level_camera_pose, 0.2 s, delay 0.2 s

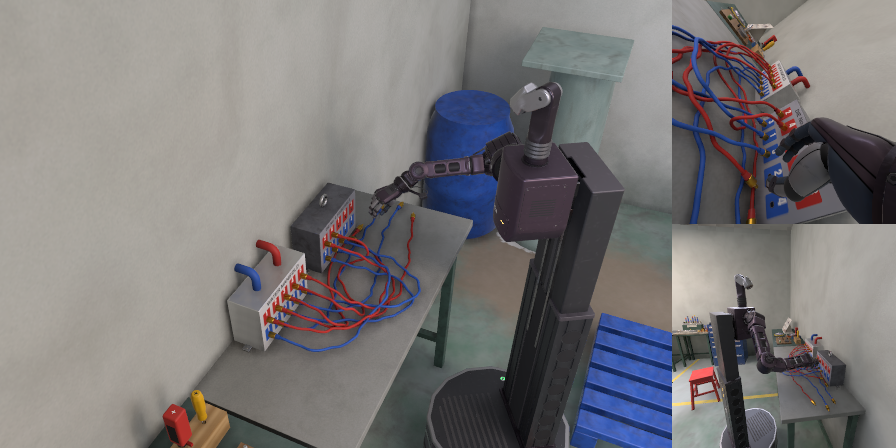R 109 1372 1786, -42 91 3, -75 -32 -58, 26, tips 13 20 104, 20 58 105, 5 58 105, -8 34 55, -18 33 50. Base. Camera 1508, -2 62 78, 100 3 0
R527843697458591503425468442026t500500500i500500500m500500500r500500500l500500500 B500500500

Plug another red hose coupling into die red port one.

R525845697458591503426467442026r500500499
